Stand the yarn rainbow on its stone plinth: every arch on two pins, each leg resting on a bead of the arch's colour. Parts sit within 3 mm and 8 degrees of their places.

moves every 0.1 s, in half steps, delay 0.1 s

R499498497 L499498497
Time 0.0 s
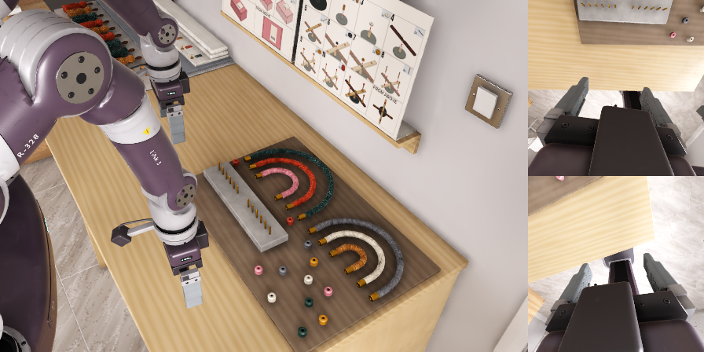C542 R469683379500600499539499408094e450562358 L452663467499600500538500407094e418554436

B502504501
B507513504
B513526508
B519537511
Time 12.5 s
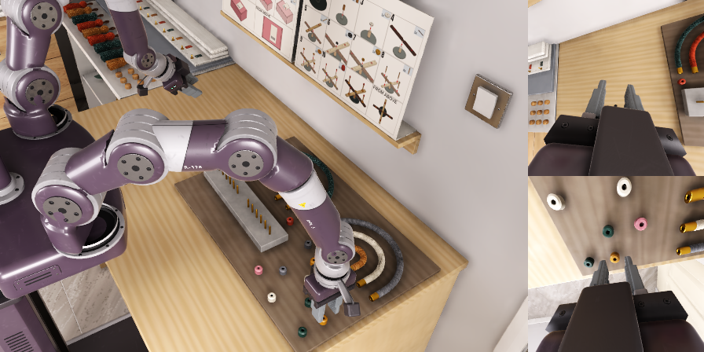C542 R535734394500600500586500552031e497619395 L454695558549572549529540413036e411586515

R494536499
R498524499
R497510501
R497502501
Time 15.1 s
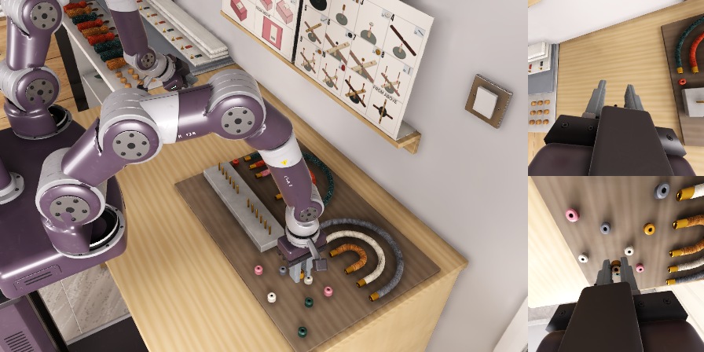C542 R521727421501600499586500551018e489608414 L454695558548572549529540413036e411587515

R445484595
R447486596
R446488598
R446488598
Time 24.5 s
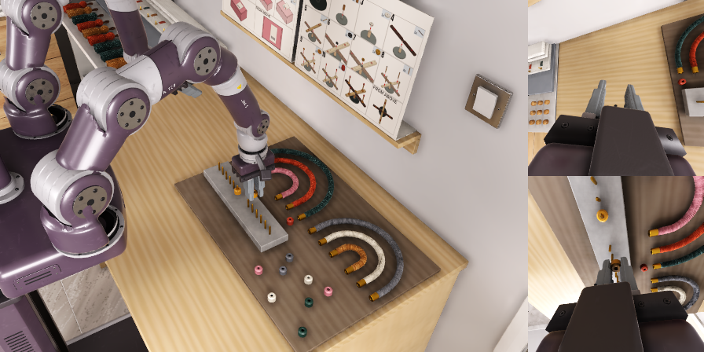C542 R495721474501600499586500551018e468605448 L453695558549572549529540413036e411587515

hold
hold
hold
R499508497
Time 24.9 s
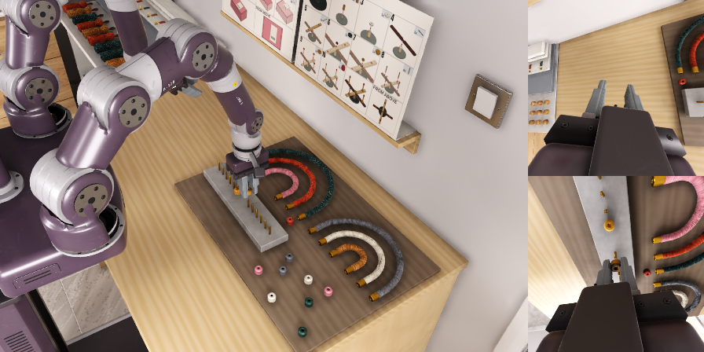C542 R494721475500600500586500551018e468605448 L454695558549572549529540413036e411587515

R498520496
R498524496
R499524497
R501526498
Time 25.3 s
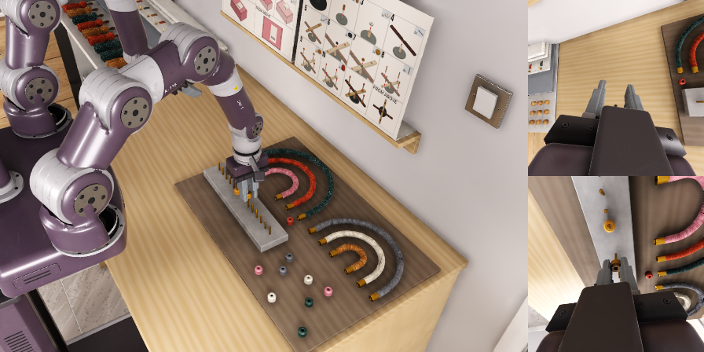C542 R493726475500600499586500551018e469609449 L453695558549572549529540413036e411587515

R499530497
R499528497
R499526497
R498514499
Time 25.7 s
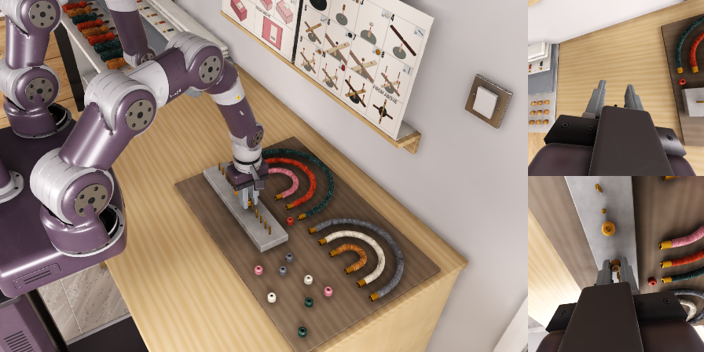C542 R494732475500600499586500551018e471614451 L453695558549572549529540413036e411587515

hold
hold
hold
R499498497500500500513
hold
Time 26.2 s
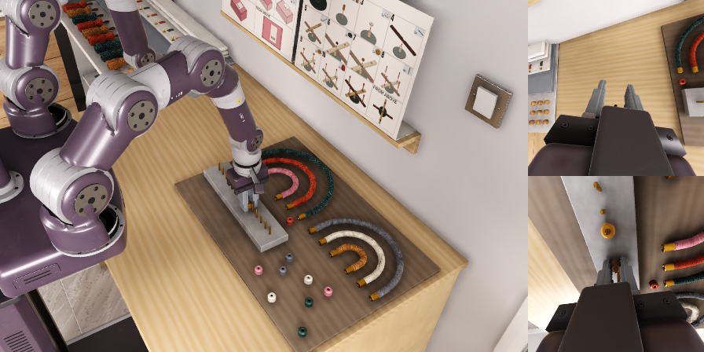C542 R493734475500600500586500551018e471615451 L453695558549572549529540413036e411587515

hold
hold
R498492499
R498478499
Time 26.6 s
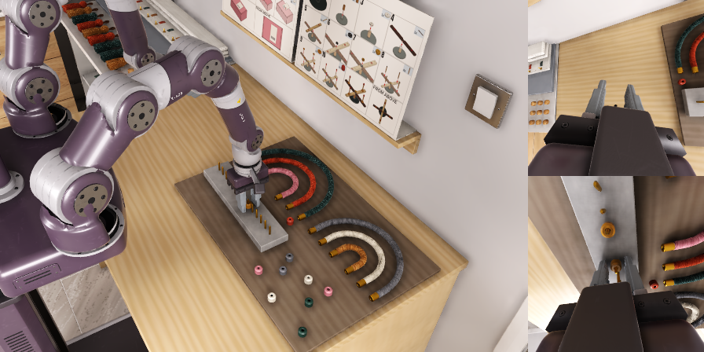C542 R493733475500600500586500551031e471614451 L453695558549572549529540413036e411587515

R501460491
R502444478
R502450452
R505474420
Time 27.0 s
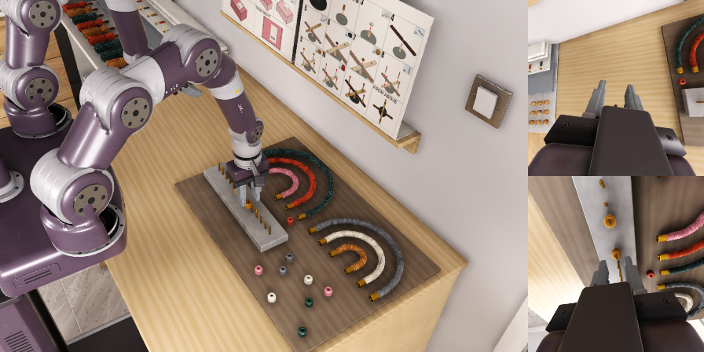C542 R494723470500600500586500551031e470605446 L453695558549572549529540413036e411587515

R507498403
R510510398
R511516396
R511520396
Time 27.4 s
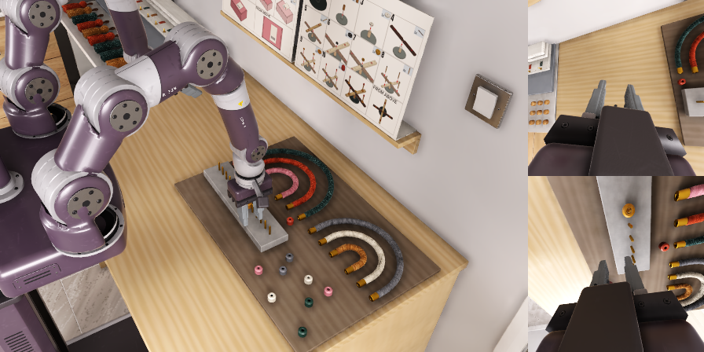C542 R496725449500600500586500551031e476602435 L454695558549572549529540413036e411587515

R512524401
R516528406
R514528424
R511522448
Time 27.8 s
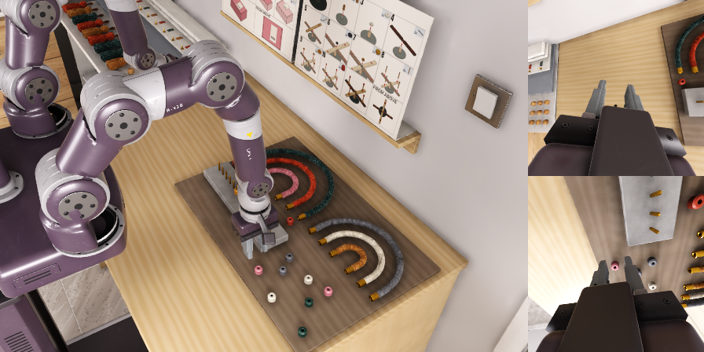C542 R499730430500600500586500551031e483605423 L454695558549572549529540413036e411587515

R505514470
R501504487
hold
hold
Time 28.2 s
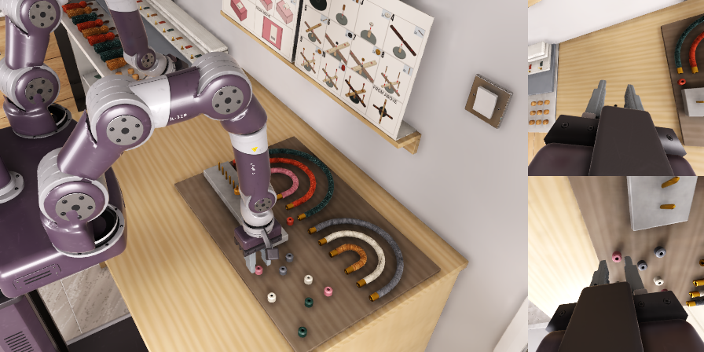C542 R500732426500600500586500551031e485607421 L454695558549572549529540413036e411587515

hold
R499514502
R500530504
R498534503
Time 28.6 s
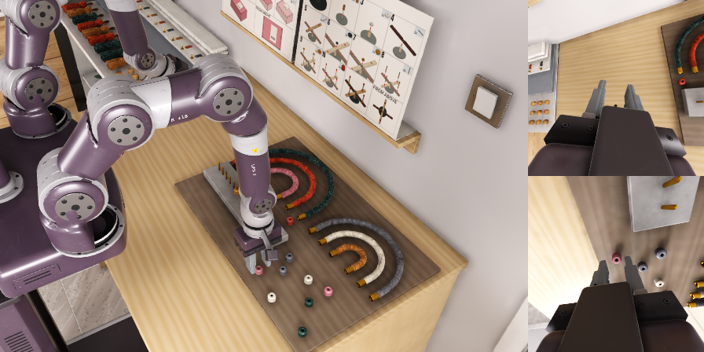C542 R500736427500600500586500551031e486610422 L453695558549572549529540413036e411587515

R497530501
R498516499
R498504499
hold
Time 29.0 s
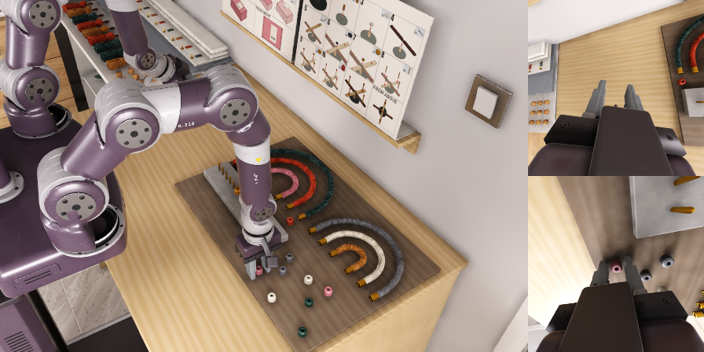C542 R500740427500600500586500551031e487614422 L454695558549572549529540413036e411587515

R498498499500500500482
hold
hold
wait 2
R498498499501500498494
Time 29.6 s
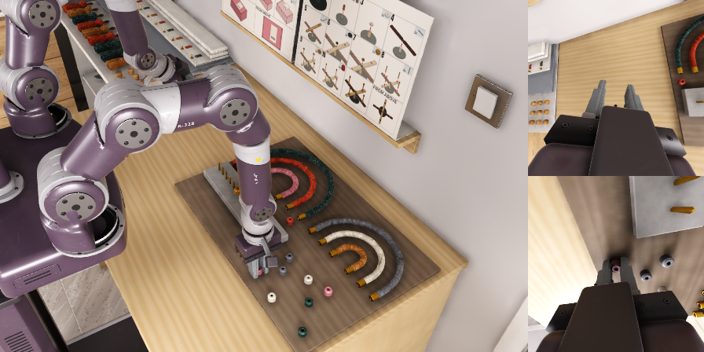C542 R500740427500600500586500551018e487614422 L454695558549572549529540413036e411587515

hold
hold
R498484499
R498468503
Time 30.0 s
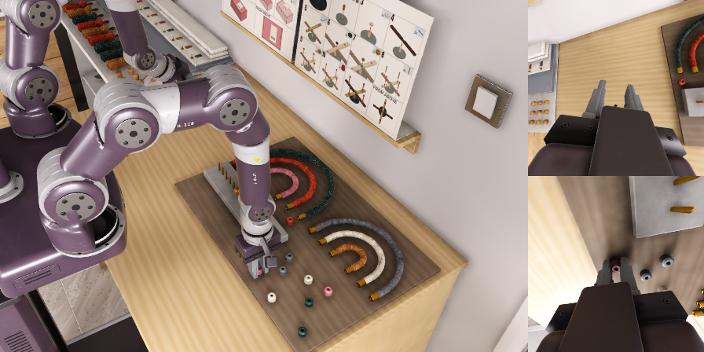C542 R500739427500600500586500551018e487613422 L454695558549572549529540413036e411587515

R489456529
R483452558
R475460581
R471470595
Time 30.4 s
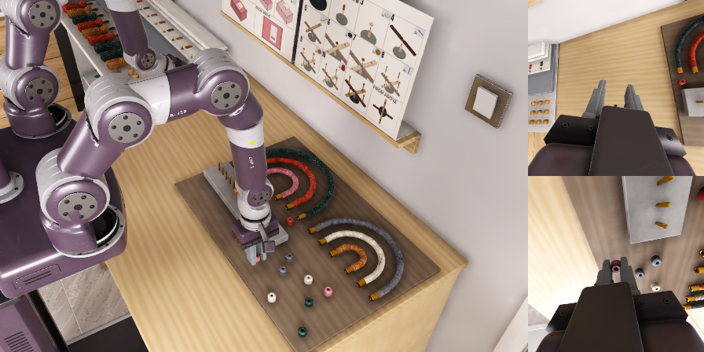C542 R498730435501600500586499551018e480605429 L454695558549572549529540413036e411587515

R469480599
R470482601
R469482603
R470484604
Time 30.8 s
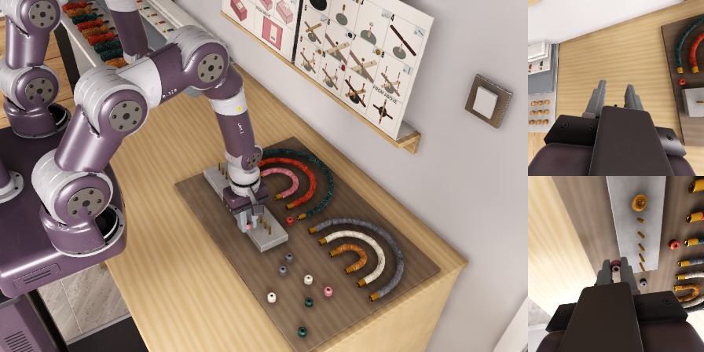C542 R491726457501600499586500551018e470603442 L454695558548572549529540413036e411587515

R470486601
R471486602
R474488599
R477490594
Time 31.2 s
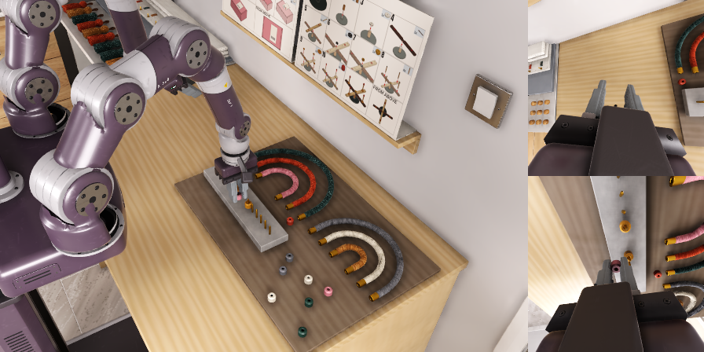C542 R486723479501600499586500551018e463606453 L453695558549572549530540413036e411587515

R484492570
R490494546502500501500
R496498521
R500498504
